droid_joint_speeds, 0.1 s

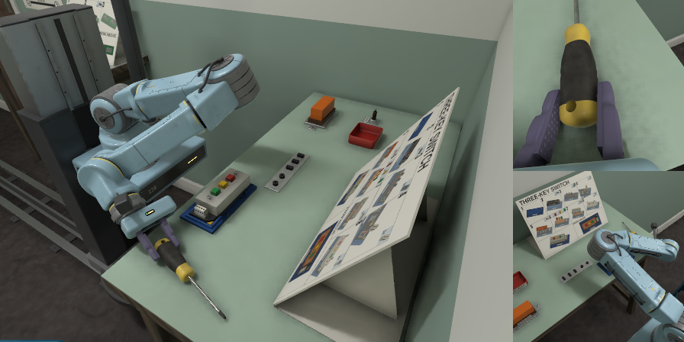R joints -12 69 -78 138 103 114 23, 475 -270 20, 84 -22 -49, -25 -97 0, 32. Torso joints 437. Camera 856 -500 513, -44 67 -61, 84 54 -2

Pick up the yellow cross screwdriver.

[0.75, -0.50, 0.39, -0.13, -1.16, 0.49, -1.23, 0.63, 0.000]
